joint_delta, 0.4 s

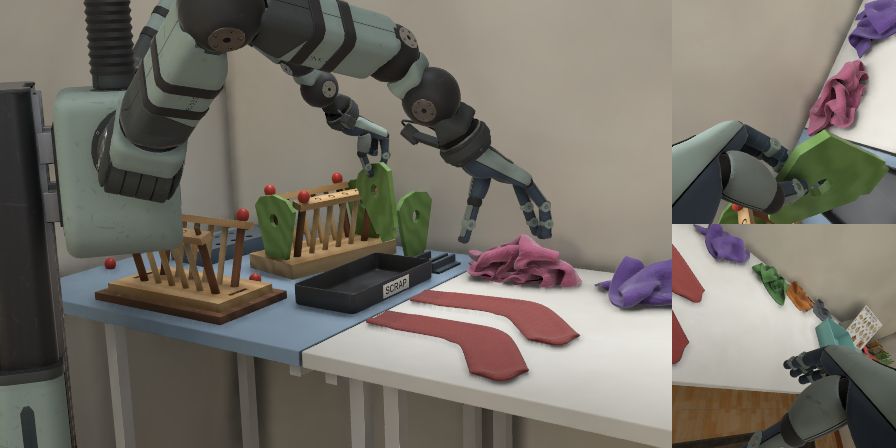R joints 164 49 12 111 39 -7 -42, 503 -358 252, -1 0 -100, 100 0 -1, 81, tips 13 -10 103, 18 89 104, 3 90 105, -11 90 102. L joints 154 19 5 115 25 6 -2, 539 309 232, 9 7 -99, -95 -29 -11, 5, tips 13 -27 104, 21 -44 106, 6 -45 105, -8 -36 47. Torso joints 725. Base. Camera 8 -1468 531, 24 95 -21, 97 -25 -4

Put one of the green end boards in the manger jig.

L535413572568660358855495t501489496i498506498m499506497r500500500 B500500500
